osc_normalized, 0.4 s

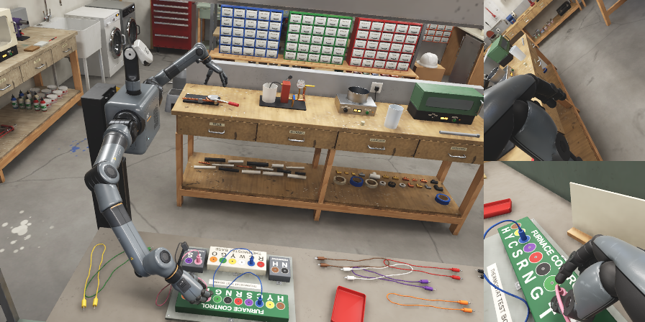R 497 -670 91, 40 51 -76, 65 -74 -16, 7, tips 17 30 124, 25 63 125, 6 44 74, -13 40 66. L 332 635 359, 0 0 -100, -100 0 0, 96, tips 17 13 122, 29 -106 123, 6 -107 125, -18 -107 121. Base. Camera 611 -1538 1185, -3 85 -53, 99 8 8

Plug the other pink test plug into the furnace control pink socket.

[0.000, 0.000, 0.000, 0.000, 0.000, 0.000, 0.99, 0.004, 0.031, -0.002, -0.005, -0.035, 0.003, 0.000, 0.000, 0.000, 0.000, 0.000, 0.000, 0.000, 0.000, 0.000, 0.000, 0.000, 0.000, -1.00, 0.000, 0.000, 0.000, 0.000, 0.000, 0.000, 0.000, 0.000, 0.000, 0.000, 0.000, 0.000, 0.000, 0.000, 0.000]
